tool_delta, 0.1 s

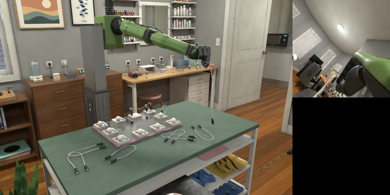R 278 174 1081, -3 59 -80, 14 -79 -59, 1, tips 14 35 124, 16 58 125, 6 44 66, -10 42 58. Base. Camera 1415, -1 29 96, 100 2 0

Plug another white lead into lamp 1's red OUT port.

R500500500500500500499t501506498i501495499m500500499r500500500 B565500504
